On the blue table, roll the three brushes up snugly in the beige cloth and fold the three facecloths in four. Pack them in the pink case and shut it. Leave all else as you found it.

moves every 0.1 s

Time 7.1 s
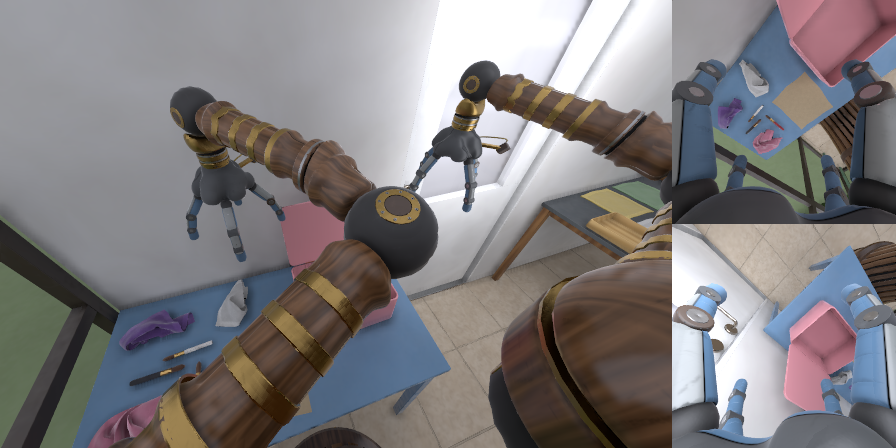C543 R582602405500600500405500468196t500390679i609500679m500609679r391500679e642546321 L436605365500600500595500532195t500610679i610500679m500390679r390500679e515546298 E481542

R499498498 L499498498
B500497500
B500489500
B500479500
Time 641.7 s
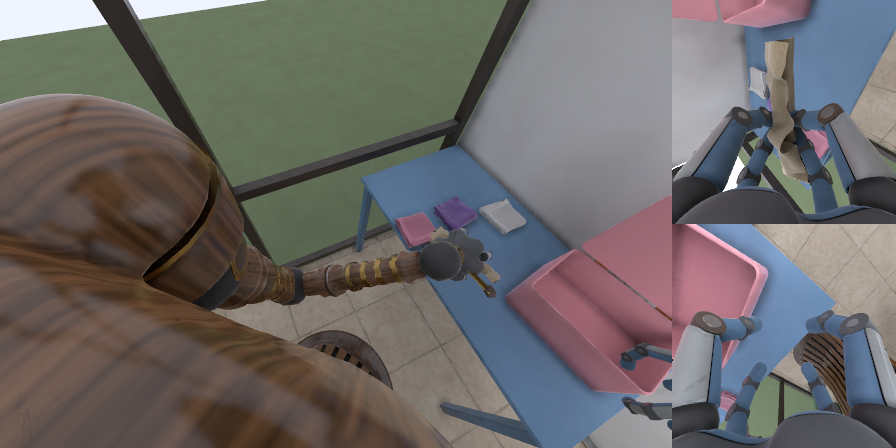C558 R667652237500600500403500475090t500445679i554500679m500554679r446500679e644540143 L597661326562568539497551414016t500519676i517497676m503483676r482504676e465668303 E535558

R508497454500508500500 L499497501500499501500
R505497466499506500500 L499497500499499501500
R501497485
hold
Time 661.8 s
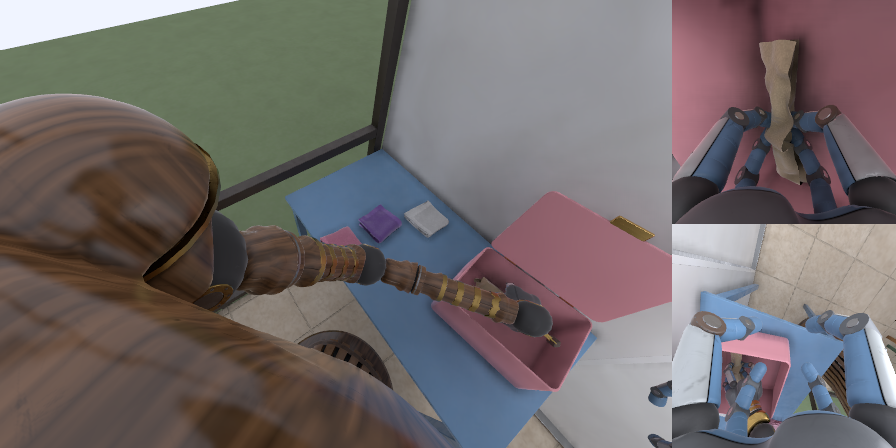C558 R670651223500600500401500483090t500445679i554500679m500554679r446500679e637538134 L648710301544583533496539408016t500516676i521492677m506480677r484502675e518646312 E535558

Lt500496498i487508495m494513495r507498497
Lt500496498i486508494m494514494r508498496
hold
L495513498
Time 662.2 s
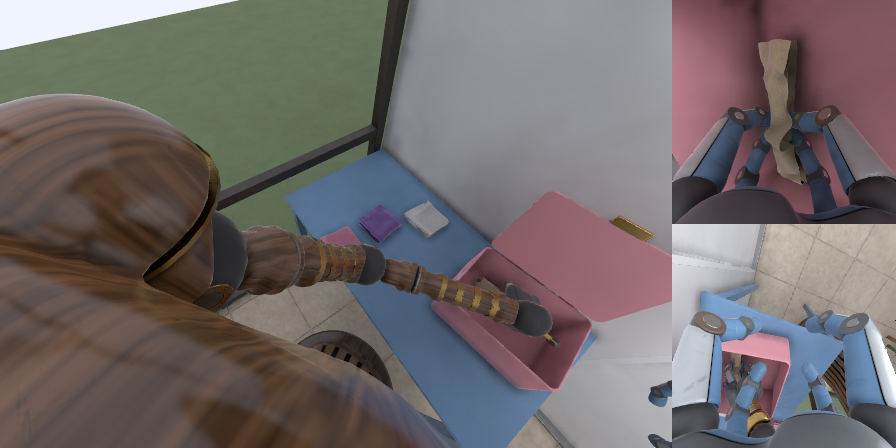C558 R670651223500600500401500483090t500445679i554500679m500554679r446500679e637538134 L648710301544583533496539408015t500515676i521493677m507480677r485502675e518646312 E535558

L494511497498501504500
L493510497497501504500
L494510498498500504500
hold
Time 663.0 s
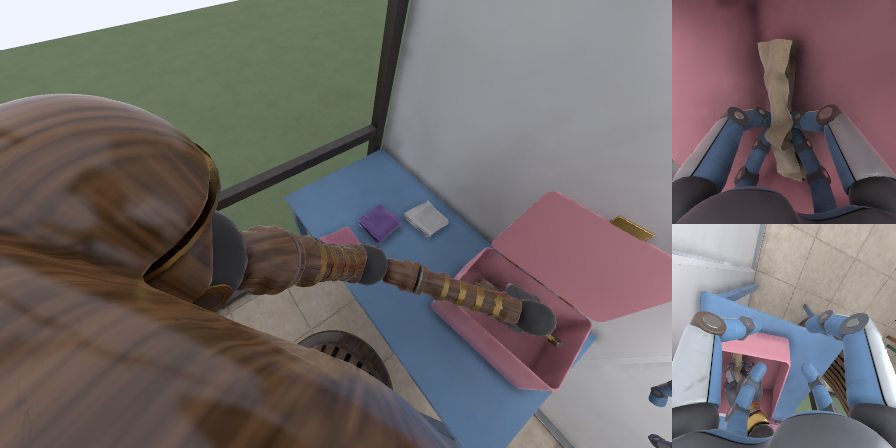C558 R670651223500600500401500483090t500445679i554500679m500554679r446500679e637538134 L646710300540586531496536407019t500519676i521493677m506480676r483503675e519646312 E535558

L493510497496499506500t500520502i521507502m496478502r474497503
L495503497497500505500t500521502i522505503m496477503r475498503
L494500495497500505500t500518503m496483502r485499502
L492501494496500505500t500516503m498493500r488501502
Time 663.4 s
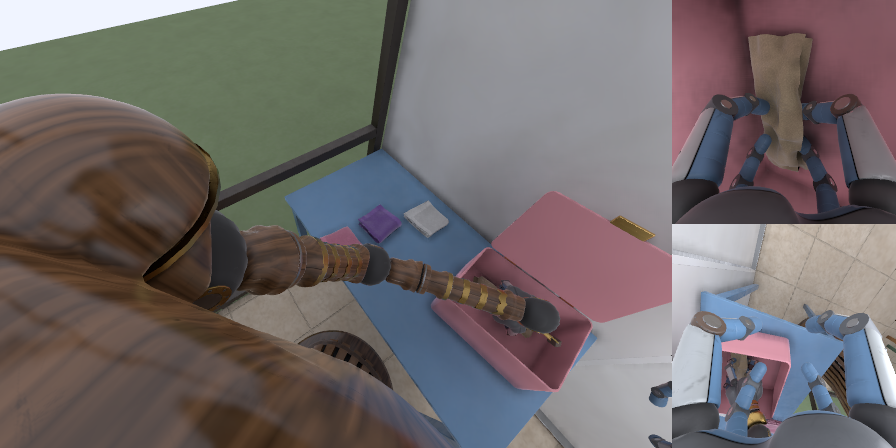C558 R669651223500600500401500483090t500445679i554500679m500554679r446500679e636538133 L644712299534590528495532405057t500534676i541500679m501458679r463499677e520645311 E535558

L491502493495500505500t500515504i502500500m499499500r490502503
L491504493495500506500t500515504m500501500r490502502
L492504493496501506500t500514504r491502502
L491505493496501506500t500514504r491503503
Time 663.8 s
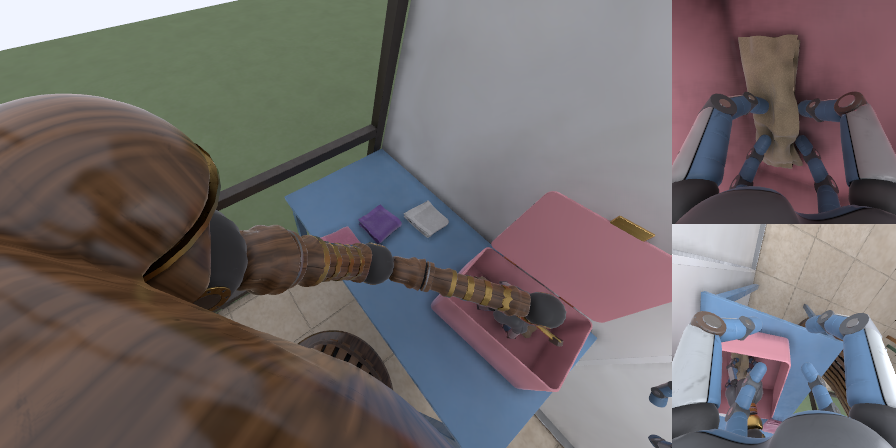C558 R669651223500600500401500483090t500445679i554500679m500554679r446500679e636538133 L642712296527594521492524403064t500541677i543500679m500457679r458498678e522643311 E535558

L491506492496500506500t500505502i495500499m500503499r500502501
L490507492496500506500t500498501i491500498m500507498r506502499
L490508492496500505500t500493498i487501496m500512496r512501496
L491508494497500505500t500494499
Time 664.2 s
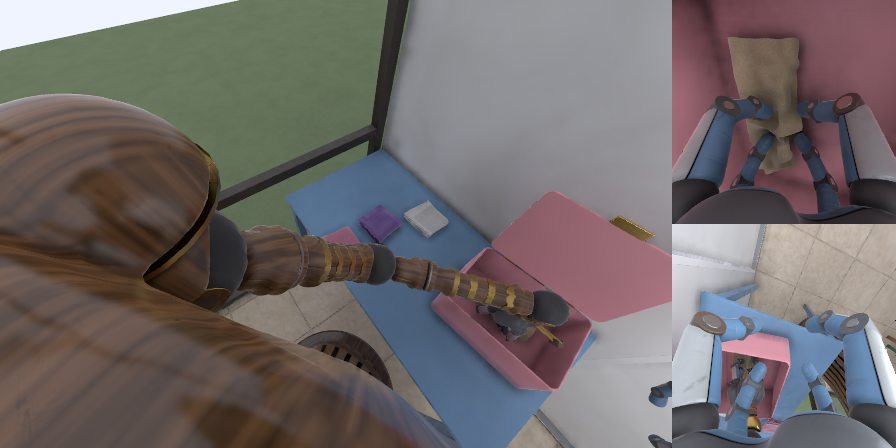C558 R669651223500600500401500483090t500445679i554500679m500554679r446500679e636538134 L639713294521596516491518402050t500536676i533500676m500466675r465500676e524642311 E535558

L492508495497500505500t500505502i509500503m500493504r494500502e506496499
L491507496497500504500t500511504i515500504m500487505e504497500
L489507494498501503500t500514505i516500504m500485505
L490508494t500514505i513500503m499487504r491501503
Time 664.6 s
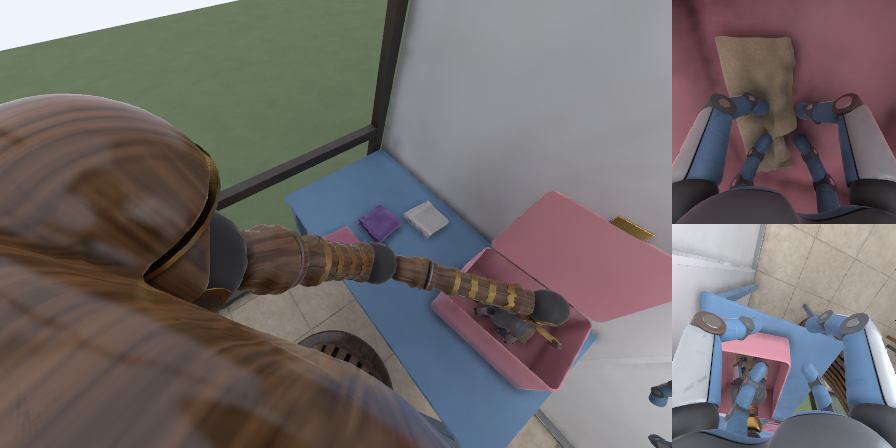C558 R669651223500600500401500483090t500445679i554500679m500554679r446500679e636538134 L637714292517598513490515402057t500535676i543500678m501459678r464498676e524642311 E535558

L491509494499500502500t500515506m499489504r490502504
L492509495t500516506m498491504r489502504
Lt500518506r488503504
Lt500519506i501501501r487503504
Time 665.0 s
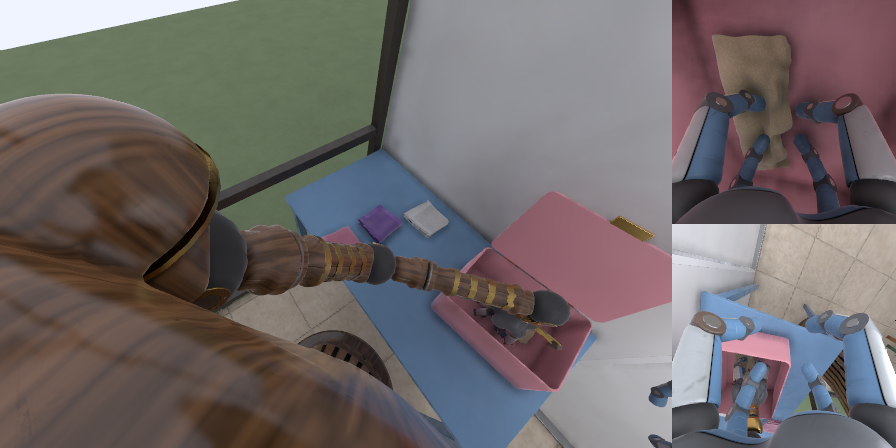C558 R669651223500600500401500483090t500445679i554500679m500554679r446500679e636538134 L636714291517598513491515402062t500536677i548499680m502455680r462498677e524642311 E535558

Lt500520506i500501501m497495502r486504504
Lt500521507i499501501m496495502r486504505
Lt500522506i498501500r485504505
Lt500523506i498501500m497496501r485504505
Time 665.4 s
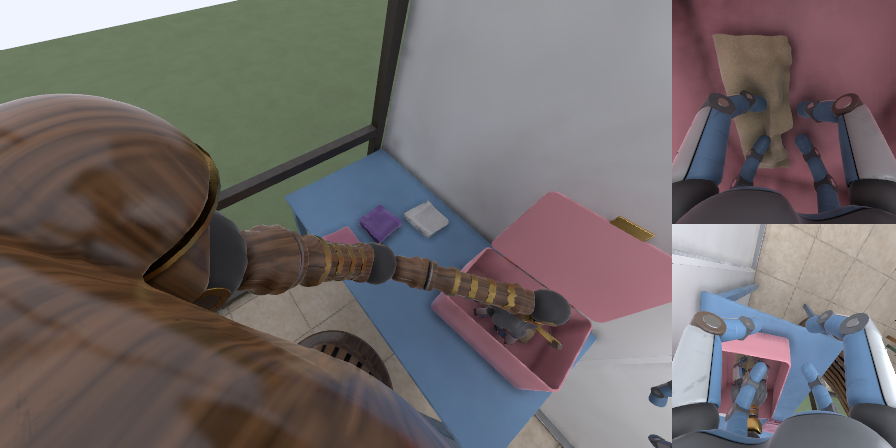C558 R669651223500600500401500483090t500445679i554500679m500554679r446500679e636538134 L636713291516598513490514401065t500538678i546500680m500454680r460500678e524642311 E535558

Lt500523505i497501499m498497500r485503504
Lt500523505m498498500r484503504
Lt500524505i497501499m499499500
Lr484503504
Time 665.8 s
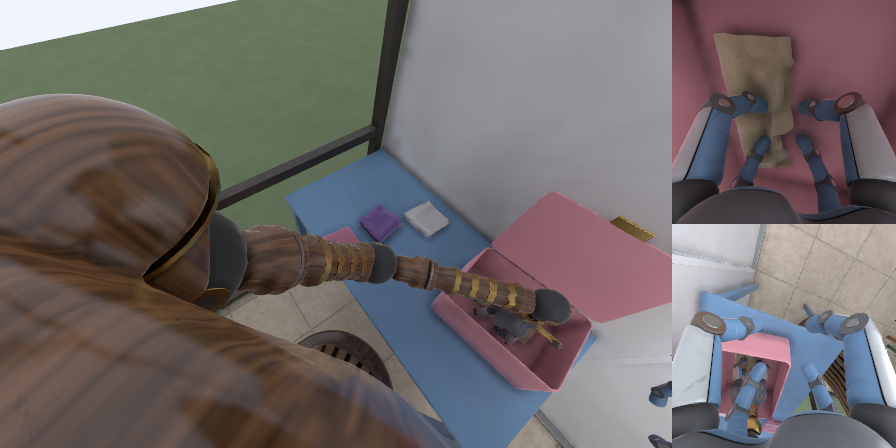C558 R669651223500600500401500483090t500445679i554500679m500554679r446500679e636538134 L636713291516598512490514401067t500541678i544500679m499454680r459500678e524642311 E535558

Lm499500500r484503505
L494512495i498501500m500501500
L493510495t500527504i503501499m500496499r478502504
L493506493499500502500t500534503i511501499m500489499r471502503
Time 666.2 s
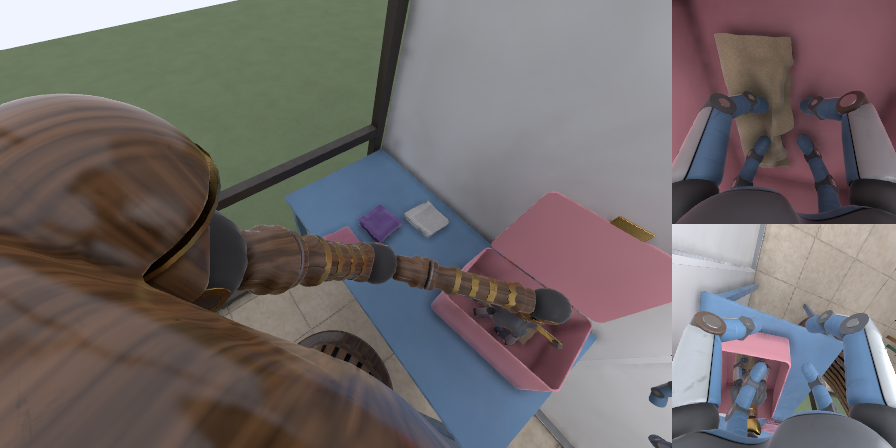C558 R669651223500600500401500483090t500445679i554500679m500554679r446500679e636538133 L636713291515598511490513401074t500547678i545501679m499453679r456500679e524642311 E535558

L492501492498500504500t500540501i518500499m500481499r463502501
L492497493498499504500t500541498i519499500m501483500r460502499
L493494495498499504500t500534495i517499500m501485500r462502496
L494490496498499503500t500504499m501492500
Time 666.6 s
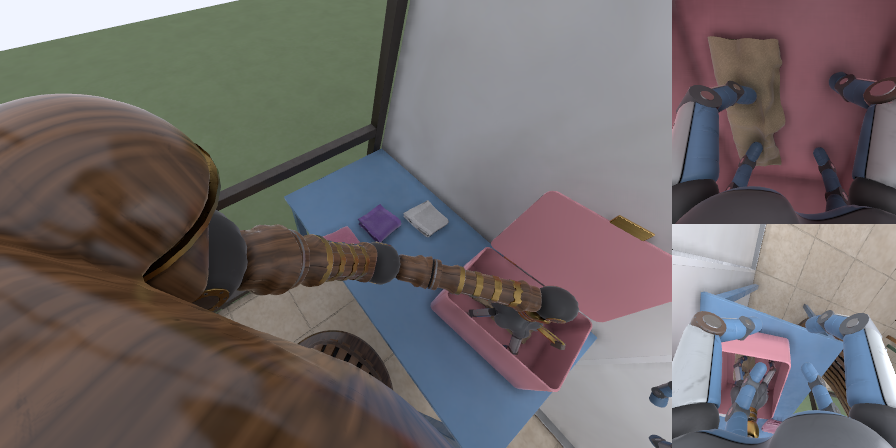C558 R669651223500600500401500483090t500445679i554500679m500554679r446500679e635538134 L633711289508599507491508401142t500594676i567500679m500433679r411502678e525641310 E535558

L494487496497499502500t500483502r507499500
L495488497497498503500t500478502r521498502
L495488497498498503500t500485501r521498502
L495488496498499503500
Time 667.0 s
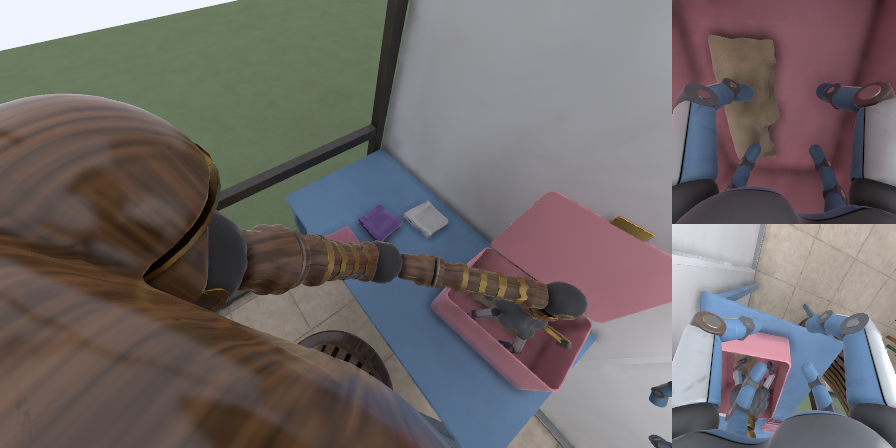C558 R669651223500600500401500483090t500445679i554500679m500554679r446500679e636538133 L631707287504600504493504400121t500571679i570500678m500431679r427500679e526640310 E535558

L495490496498500503500
L497494498
hold
hold
hold
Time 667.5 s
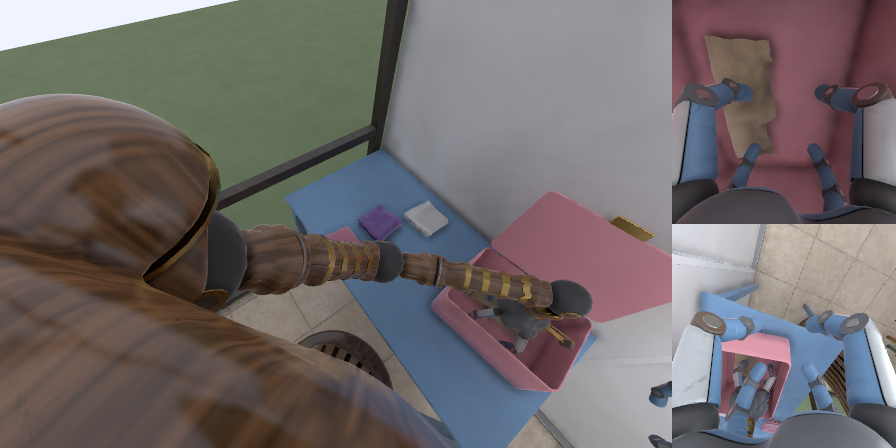C558 R669651223500600500401500483090t500445679i554500679m500554679r446500679e636538133 L630705286502600502493502400120t500570679i570500678m500431679r430500679e527639310 E535558

hold
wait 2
L498503501499499500500
L498508503498499501500
L499509503498499501500
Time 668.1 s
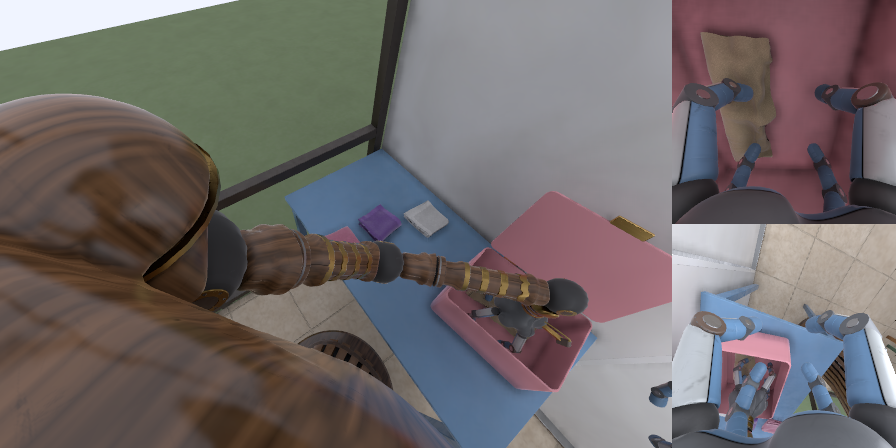C558 R669651223500600500401500483090t500445679i554500679m500554679r446500679e636538134 L630707287501600501493501400120t500570679i570500678m500431679r430500679e527639310 E535558

L499507502
L498506501
L498505500500500500500
L498504500
